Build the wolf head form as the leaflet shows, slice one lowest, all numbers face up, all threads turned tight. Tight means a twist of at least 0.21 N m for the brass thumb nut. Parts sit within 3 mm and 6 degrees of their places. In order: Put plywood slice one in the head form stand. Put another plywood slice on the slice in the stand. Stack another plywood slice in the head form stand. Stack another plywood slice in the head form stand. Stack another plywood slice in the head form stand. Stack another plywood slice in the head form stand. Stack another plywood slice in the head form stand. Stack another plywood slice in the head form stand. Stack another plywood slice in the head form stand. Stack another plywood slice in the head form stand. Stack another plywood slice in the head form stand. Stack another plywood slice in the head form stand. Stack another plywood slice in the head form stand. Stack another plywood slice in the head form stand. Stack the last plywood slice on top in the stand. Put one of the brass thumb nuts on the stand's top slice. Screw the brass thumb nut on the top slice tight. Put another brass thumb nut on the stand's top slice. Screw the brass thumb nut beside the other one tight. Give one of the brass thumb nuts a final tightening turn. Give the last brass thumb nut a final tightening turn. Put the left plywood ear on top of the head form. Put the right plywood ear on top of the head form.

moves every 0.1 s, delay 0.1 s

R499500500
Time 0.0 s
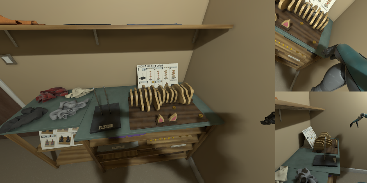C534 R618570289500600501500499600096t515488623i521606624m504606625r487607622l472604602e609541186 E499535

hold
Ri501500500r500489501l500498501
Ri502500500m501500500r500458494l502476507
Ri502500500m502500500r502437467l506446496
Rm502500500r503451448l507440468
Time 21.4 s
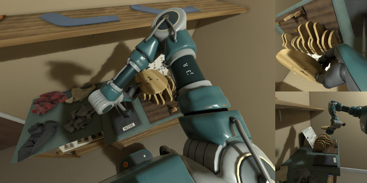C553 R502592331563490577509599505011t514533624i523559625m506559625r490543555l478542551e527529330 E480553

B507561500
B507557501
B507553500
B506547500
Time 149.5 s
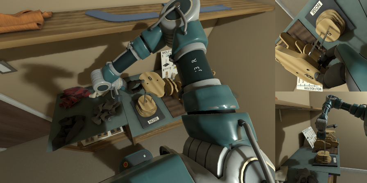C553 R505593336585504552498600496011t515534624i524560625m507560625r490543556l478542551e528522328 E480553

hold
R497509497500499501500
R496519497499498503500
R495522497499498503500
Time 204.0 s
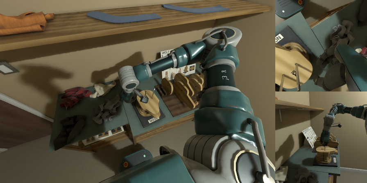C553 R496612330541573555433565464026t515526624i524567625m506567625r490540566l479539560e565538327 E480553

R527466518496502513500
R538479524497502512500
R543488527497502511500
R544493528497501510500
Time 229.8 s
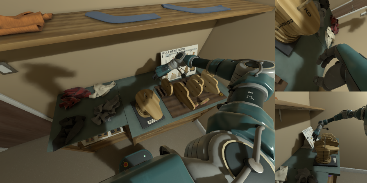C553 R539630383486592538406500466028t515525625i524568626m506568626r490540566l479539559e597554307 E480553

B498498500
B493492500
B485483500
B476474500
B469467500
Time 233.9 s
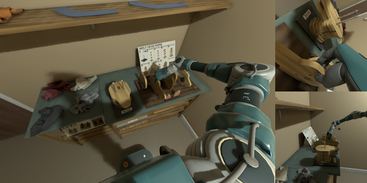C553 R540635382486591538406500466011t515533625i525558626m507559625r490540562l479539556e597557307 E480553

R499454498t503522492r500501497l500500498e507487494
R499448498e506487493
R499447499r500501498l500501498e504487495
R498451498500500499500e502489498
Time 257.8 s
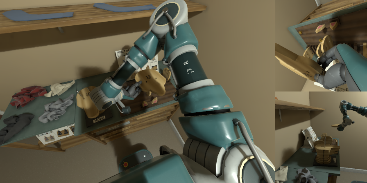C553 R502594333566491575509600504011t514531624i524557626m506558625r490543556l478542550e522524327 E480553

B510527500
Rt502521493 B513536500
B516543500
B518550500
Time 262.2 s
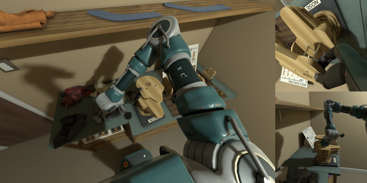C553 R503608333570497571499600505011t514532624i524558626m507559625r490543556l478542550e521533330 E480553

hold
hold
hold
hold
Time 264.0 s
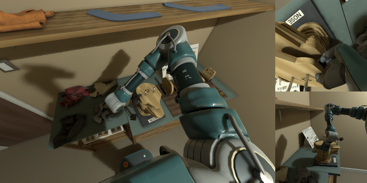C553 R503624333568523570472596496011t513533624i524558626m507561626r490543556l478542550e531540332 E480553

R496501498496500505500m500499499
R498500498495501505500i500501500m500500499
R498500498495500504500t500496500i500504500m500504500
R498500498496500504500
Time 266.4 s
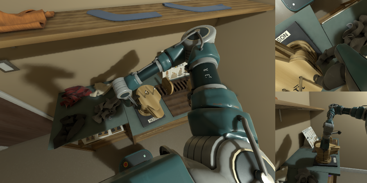C553 R497624330555560558445578470024t515527624i523566625m506567625r490540566l479539559e551538331 E480553

R503452500496501515500e547481483
R509452503496501517500e556487477
R522462509496502516500
R535473514496502515500
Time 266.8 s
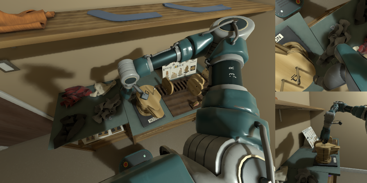C553 R497605330541573554430564467026t515527625i523567625m506568625r490540566l479539559e569531324 E480553

R545484517496501513500
R550491519496501512500
R551494520497501511500
R550494520497501511500
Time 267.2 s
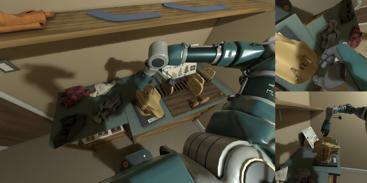C553 R514597338526583549418546465026t515527625i523567625m506568625r490540566l479539559e597539306 E480553

R549495522497501510500
R548497525498500510500
R545500530498500509500
R542502535498501508500
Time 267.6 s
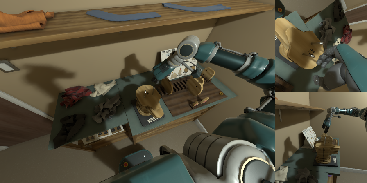C553 R535595348512588545412530464026t515527625i523567625m506568625r490540566l479539559e611549287 E480553

R537504539498501507500
R534505541499500506500
R533506542499500505500
R533507541499501506500
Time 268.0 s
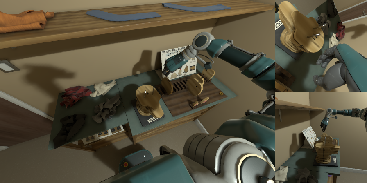C553 R552597364502591542408518464026t515527625i523567625m506568625r490540566l479539559e612550286 E480553

R530513538499501506500
R525521534499501505500t500499500i500501500m500501500e483494525
R515534524499500505500e484499523
R506543515500500505500e485506522
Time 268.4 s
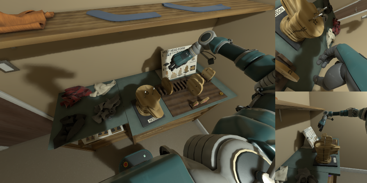C553 R564604381494592539407509465026t515526625i523567625m506568625r490540566l479539559e606548295 E480553

R500550508500501504500e487512518
R498548505500501503500e486516517
R498540503500500503500
R498529502500500503500e489518511
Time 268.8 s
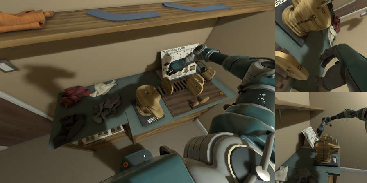C553 R566623386488592538406502465028t515526625i523568625m506568625r490540566l479539559e600551303 E480553

R498515500e494513505
hold
hold
hold
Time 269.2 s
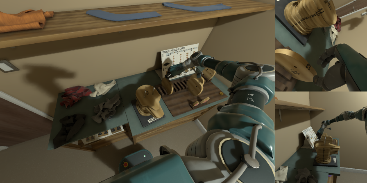C553 R565632387486591538406500465028t515526625i523568625m506568625r490540566l479539559e598556305 E480553

R499499498
hold
B499498500
B497493500
R500499498 B493486500
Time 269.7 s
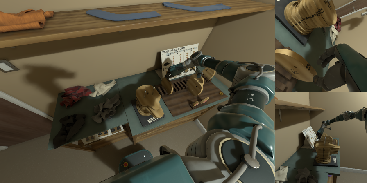C553 R566631387486591538406500465028t515526625i523568625m506568625r490540566l479539559e598556305 E480553

B489478500
B486472500
B484466500
B482462501
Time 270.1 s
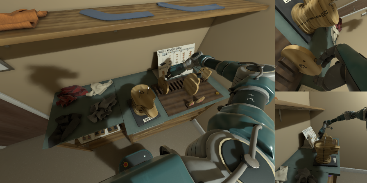C553 R566632387486591538406500465028t515526625i523568625m506568625r490540566l479539559e597556305 E480553

B480458501
B479457501
B478456500
B479457500
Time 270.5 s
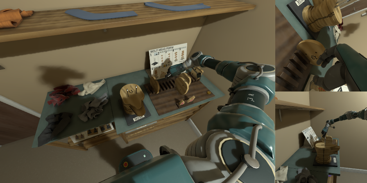C553 R566632387486591538406500465028t515526625i523568625m506568625r490540566l479539559e596556305 E480553

B480459500
B482462501
B483466501
B486472500
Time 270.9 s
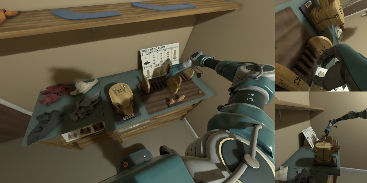C553 R565632387486591538406500465028t515526625i523568625m506568625r490540566l479539559e596556305 E480553

B489478500
B493485500
B497493500
hold
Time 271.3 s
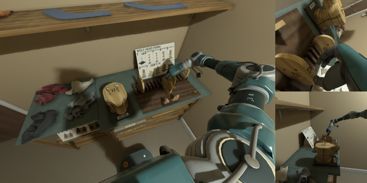C553 R565632387486591538406500465028t515526625i523568625m506568625r490540566l479539559e597556305 E480553

hold
hold
hold
hold
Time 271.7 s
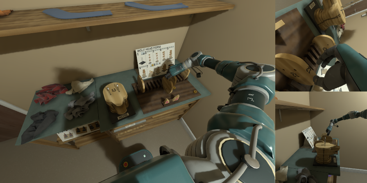C553 R565631387486591538406500465028t515526625i523568625m506568625r490540566l479539559e599556305 E480553

hold
hold
hold
R500507499
R501516499500501500500e495513503
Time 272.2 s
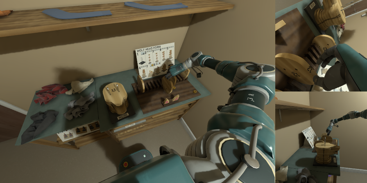C553 R566632387486591538406500465028t515526625i523568625m506568625r490540566l479539559e598556305 E480553

R500521499e494517504
R500519498t500504500i500498500m500498500e494516504
R499511498t500506500i500495500m500495500e495510504
R499504498e497507502
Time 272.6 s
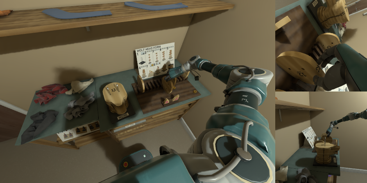C553 R566638387486591538406500466028t515526625i523568625m506568625r490540566l479539559e597561306 E480553

Rt500505500i500495500m500495500e498506501
R499500498t500505500i500495500m500495500
Rt500505500i500495500m500495500
Rt500500499i500500499m500495500
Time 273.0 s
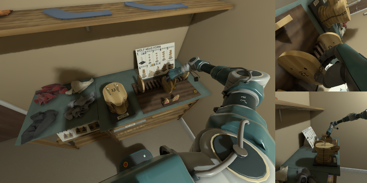C553 R566641387486591538406500466014t515533625i524562626m506562625r490540566l479539559e597563306 E480553

R499499499t501508498i500497499m500498499r500500499
Rt501517494i499494498m500495497r500500497l500500498
R499498499t502523492i498490497m499493496
R499489498t502520493m499491496r500500497l500500497
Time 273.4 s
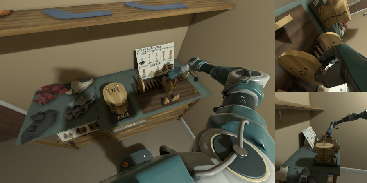C553 R566641387486591538406500466012t515534624i524561625m506560625r490540565l479539559e596563306 E480553

R499478498r500500497
R500469498i499489497r500500497l501501498
R500464498500501500500r500500497l501501498
R499457498
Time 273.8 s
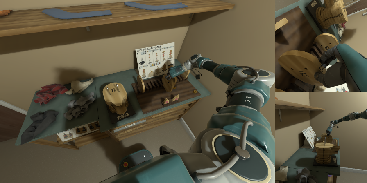C553 R566633387486591538406500466011t515535624i523561625m506560625r490540561l479540556e599560304 E480553

R499451499i498490496r500501497l500500498
R499450499
R498453498500500499500r500501498l500500498
R495465494501500496500
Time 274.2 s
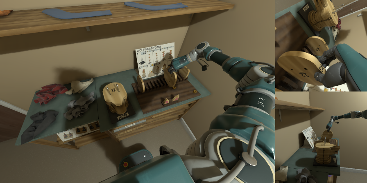C553 R566614388486591539406500467011t515535624i524560625m506560625r490541558l479540553e602555301 E480553

R490476491503500493500
R484486486504499488500r499501499l500501499
R480490483506499485500
R477492481507499484500e506493492
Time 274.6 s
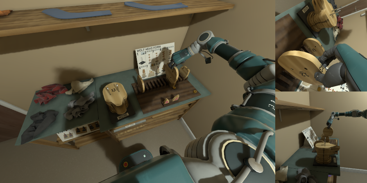C553 R563603384496591542406511467011t515535624i523561625m506560625r490541557l479541552e605552297 E480553

R476492480507499483500m500491496r500501499
R476493480507499483500
R476493481507499483500
R477492481507499483500
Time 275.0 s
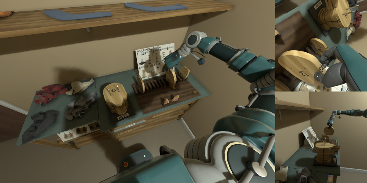C553 R554601377517584551413537468011t515535624i523561625m506560625r490542556l478541551e607551295 E480553

R477492481507499483500
R476493480507499483500
R476493480507499482500e487493516
R476493481507500482500e485492519
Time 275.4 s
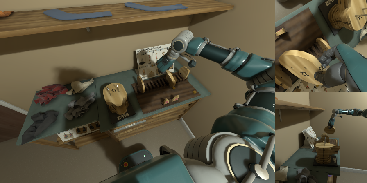C553 R545598370536572559426561472011t516534624i523561625m506560625r490542556l478541551e604549299 E480553

R477493481508500483500e481492521
R475495479508499483500
R473496477507499483500
R471499475507499482500
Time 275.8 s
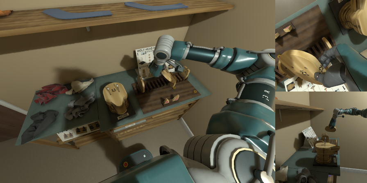C553 R535594363552553567444580479011t516534624i523561625m506560625r490542556l478541551e596545308 E480553

R470500475507499482500
R469501474507500483500
R468501473507500483500t500520493r500501500e443488529
R468502472507499482500e435480526
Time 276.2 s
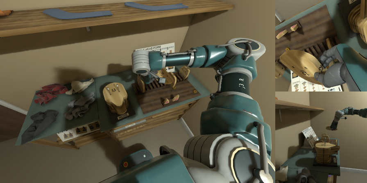C553 R524593353562532572467593488011t516534624i523561625m506560625r490542556l478541551e578543322 E480553

R468501473507499482500e428477520
R469502474507500483500e428479514
R472502476507500485500e428482505
R477501480505500487500e441485500
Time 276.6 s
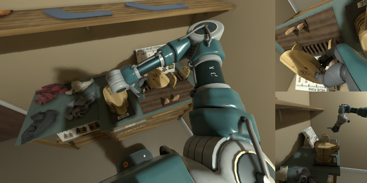C553 R511593342566507575492600497011t515534625i523560625m506560625r490543556l478541551e548534331 E480553

R484500484504500490500e454489496
R492500491502500495500e474493496
Re492497498
hold
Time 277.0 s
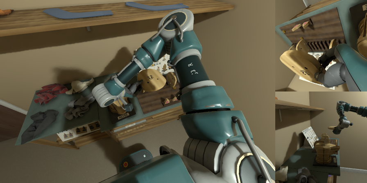C553 R504593336566493575507600504011t515534625i523560625m506560625r490543556l478541551e529529330 E480553

hold
B500501500
R498499498 B503506500
B508517499
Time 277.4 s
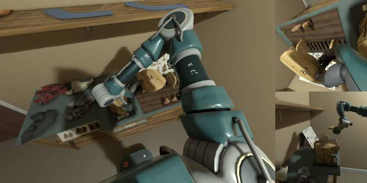C553 R504593336566494575506600503011t515534625i523560625m506560625r490543556l478541551e528529330 E480553

B515529499
B520540499
R495500499501500499500 B524549499
B526554499
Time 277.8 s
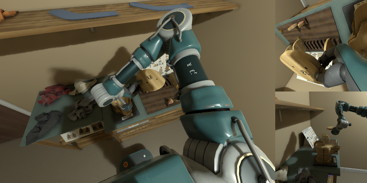C553 R502593336566494575506600503011t515534625i523560625m506560625r490543556l478541551e526529330 E480553

B528557498
B528557498
B527554498
B524549499
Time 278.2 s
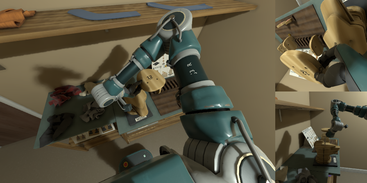C553 R503593336566493575507600504011t515534625i523560625m506560625r490543556l478541551e525529330 E480553

B520541499
B515532499
B510521499
hold
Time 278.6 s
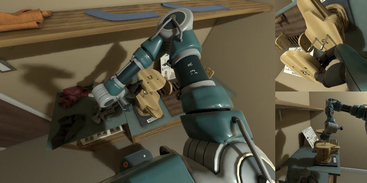C553 R504593336566493575507600504011t515534625i523560625m506560625r490543556l478541551e530529330 E480553

R503499499
hold
hold
hold
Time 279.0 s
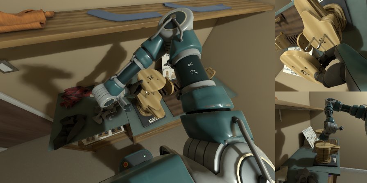C553 R504593336566493575506600504011t515534625i523560625m506560625r490543556l478541551e528529330 E480553

hold
hold
hold
hold
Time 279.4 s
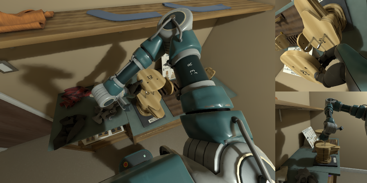C553 R503593336566493575507600504011t515534625i523560625m506560625r490543556l478541551e528529330 E480553

hold
R498510499499500500500e495501500
R497519499497501501500e489499498
R498522499497501501500e488499498
